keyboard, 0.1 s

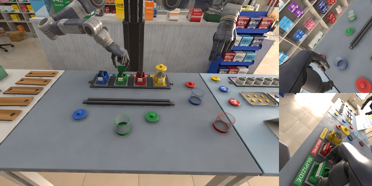R -97 357 667, 0 100 0, 100 0 -2, 25, tips 15 19 124, 15 73 125, 7 44 63, -10 42 56, -22 42 51. L 335 242 559, 0 100 0, 36 0 93, 29, tips 15 -25 125, 23 -69 126, 6 -69 125, -10 -40 66, -21 -39 60. Base. Camera 445, 1 64 77, 100 -2 0

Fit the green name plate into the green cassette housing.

R> f1 x15
